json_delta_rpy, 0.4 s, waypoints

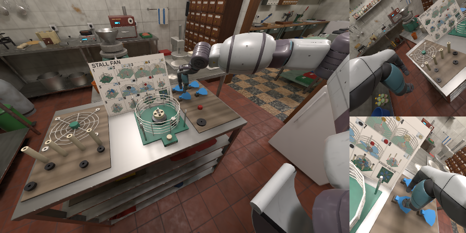R 748 -446 101, 0 0 -100, 99 -16 0, 13, tips 21 35 154, 23 82 155, 9 54 93. L 620 439 284, 1 -1 -100, -93 38 -1, 18, tips 21 -31 153, 23 -84 155, 9 -54 93. Base. Head -33 45. Camera 226 -44 496, 60 -39 -70, -54 -84 0

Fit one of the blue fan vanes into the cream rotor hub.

{"right": {"position": {"x": 2.2, "y": 16.8, "z": -44.0}, "thumb": {"thumb_x": 0.1, "thumb_y": 0.6, "thumb_z": -0.4}, "index": {"index_x": 0.0, "index_y": 0.4, "index_z": 0.1}, "middle": {"middle_x": 0.0, "middle_y": 0.6, "middle_z": -0.6}}, "left": {"thumb": {"thumb_x": 0.1, "thumb_y": 0.4, "thumb_z": 0.1}, "index": {"index_x": -0.1, "index_y": -0.3, "index_z": 0.1}, "middle": {"middle_x": 0.0, "middle_y": 0.0, "middle_z": 0.1}}, "base": {"forward": 0.0, "left": 0.1, "turn_left": 0.0}}
